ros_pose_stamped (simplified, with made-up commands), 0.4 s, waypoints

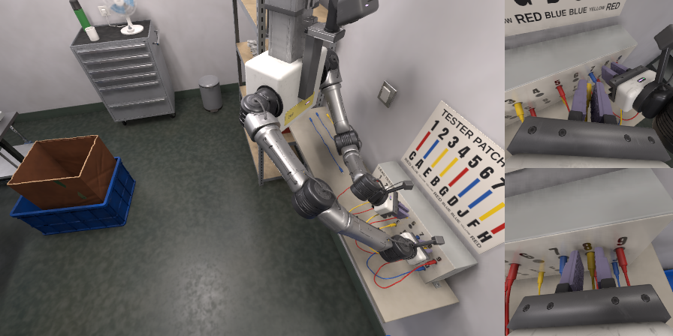R 744 -111 144, 50 72 -48, 82 -57 0, 21. L 625 -89 226, 83 32 -47, 36 -93 0, 11. Base. Camera 534 -748 1004, -45 45 -77, 73 68 -3
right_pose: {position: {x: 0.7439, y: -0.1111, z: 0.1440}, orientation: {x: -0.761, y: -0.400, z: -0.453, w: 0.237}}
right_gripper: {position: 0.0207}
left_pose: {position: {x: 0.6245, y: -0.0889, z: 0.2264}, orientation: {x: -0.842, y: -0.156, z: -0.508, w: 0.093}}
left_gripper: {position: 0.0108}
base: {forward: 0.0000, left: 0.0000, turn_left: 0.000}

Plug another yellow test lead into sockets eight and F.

right_pose: {position: {x: 0.7008, y: -0.1702, z: 0.1771}, orientation: {x: -0.789, y: -0.335, z: -0.474, w: 0.202}}
left_pose: {position: {x: 0.6245, y: -0.0891, z: 0.2265}, orientation: {x: -0.842, y: -0.156, z: -0.508, w: 0.093}}
left_gripper: {position: 0.0002}
